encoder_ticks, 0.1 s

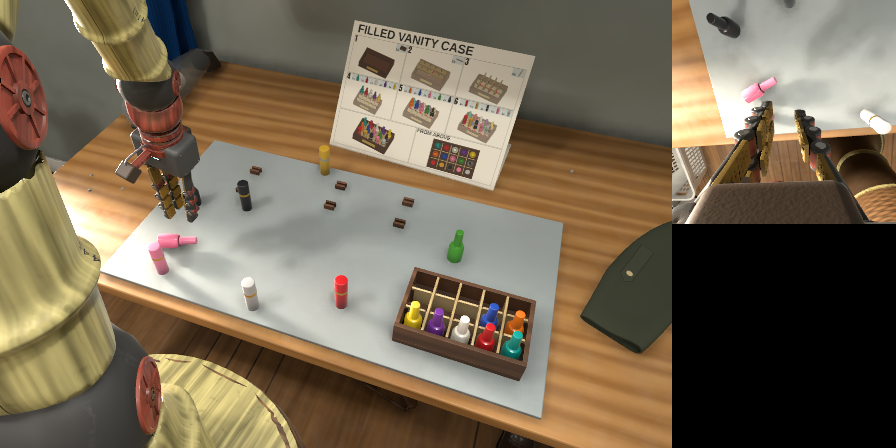R joints -35 11 43 97 10 22 26, 450 314 166, 6 12 -99, 1 -99 -12, 27. Torso joints 315. Base. Camera -22 -247 820, 61 32 -72, 45 -89 -1
1651,2174,2534,3154,2156,2298,2344,27,315,0,0,2048

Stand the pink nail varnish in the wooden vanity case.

1656,2170,2550,3145,2193,2288,2197,27,315,0,0,2048
